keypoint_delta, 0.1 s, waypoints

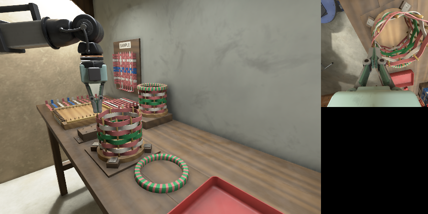R -201 150 507, 0 100 0, 91 0 41, 0. Base. Camera 327, 0 28 96, 100 0 0

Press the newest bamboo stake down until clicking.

R528490477471500486532500514 B500500500
